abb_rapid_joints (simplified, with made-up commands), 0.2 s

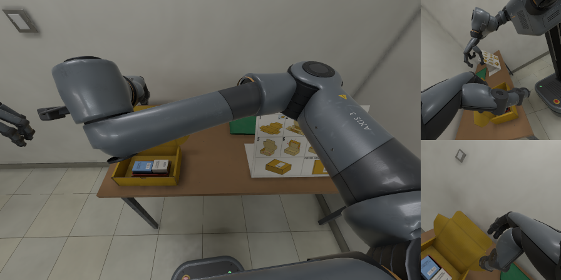R joints 91 25 -71 116 41 -103 98, 491 144 1107, 30 1 -95, 95 6 30, 52, tips 17 12 124, 27 81 125, 6 81 124, -13 40 67. L joints 99 111 -113 84 -26 89 79, 435 431 1087, 1 -16 -99, -13 98 -16, 33, tips 89 -17 100, 25 -63 125, 6 -71 126, -13 -51 118. Torso joints 626. Base. Head -7 49. Camera 128 -9 1378, 66 -8 -75, -12 -99 0
T_ROB_R: MoveAbsJ [91.0,25.3,-70.8,116.0,40.6,-102.9,98.1], v10, fine, tool0;
T_ROB_R: g_MoveTo 52.2;
T_ROB_R: Set_thumb [16.5,12.2,123.6];
T_ROB_R: Set_index [26.6,80.8,124.8];
T_ROB_R: Set_middle [5.6,81.0,124.5];
T_ROB_R: Set_ring [-13.1,40.2,66.6];
T_ROB_L: MoveAbsJ [98.9,111.3,-112.5,83.5,-26.0,88.5,78.7], v10, fine, tool0;
T_ROB_L: g_MoveTo 33.3;
T_ROB_L: Set_thumb [89.2,-17.3,99.8];
T_ROB_L: Set_index [25.0,-63.2,125.3];
T_ROB_L: Set_middle [5.6,-70.8,125.5];
T_ROB_L: Set_ring [-13.0,-50.9,117.5];
Set_torso [625.7];
Set_base [0.0,0.0,0.0];
Set_head [-6.9,48.7];

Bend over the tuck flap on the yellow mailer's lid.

T_ROB_R: MoveAbsJ [91.4,24.4,-70.4,115.8,44.0,-106.7,102.1], v80, fine, tool0;
T_ROB_R: g_MoveTo 52.4;
T_ROB_R: Set_index [26.2,81.4,124.8];
T_ROB_R: Set_middle [5.6,81.1,124.5];
T_ROB_R: Set_ring [-13.3,40.2,66.7];
T_ROB_L: MoveAbsJ [99.1,111.3,-112.3,83.4,-26.1,88.8,79.0], v10, fine, tool0;
T_ROB_L: Set_thumb [89.4,-17.2,100.5];
T_ROB_L: Set_index [25.4,-63.5,125.0];
T_ROB_L: Set_middle [5.6,-70.6,125.5];
T_ROB_L: Set_ring [-13.2,-51.1,117.6];
Set_torso [622.9];
